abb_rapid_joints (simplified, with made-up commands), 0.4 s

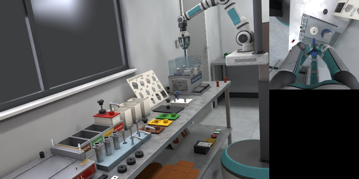R joints 5 17 94 0 69 30, 591 -46 431, 0 0 -100, 81 -58 -1, 7, tips 0 -12 145, 11 -3 147, 7 9 146, -7 9 146, -11 -4 147. Torso joints 762. Base. Camera -357 2140 616, 57 -79 -21, -82 -56 -14
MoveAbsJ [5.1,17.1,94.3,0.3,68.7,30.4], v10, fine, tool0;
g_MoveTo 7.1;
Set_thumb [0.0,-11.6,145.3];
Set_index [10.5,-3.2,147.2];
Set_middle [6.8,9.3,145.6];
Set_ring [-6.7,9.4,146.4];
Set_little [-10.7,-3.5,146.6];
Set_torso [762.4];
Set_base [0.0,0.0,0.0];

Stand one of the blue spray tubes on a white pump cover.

MoveAbsJ [5.8,22.1,99.1,-0.1,58.7,29.9], v200, fine, tool0;
g_MoveTo 0.0;
Set_thumb [0.0,-3.8,140.7];
Set_index [-7.4,1.8,136.2];
Set_middle [-0.3,-0.7,138.6];
Set_ring [1.5,-2.6,138.2];
Set_little [5.1,1.2,136.6];
Set_base [0.0,0.1,0.0];
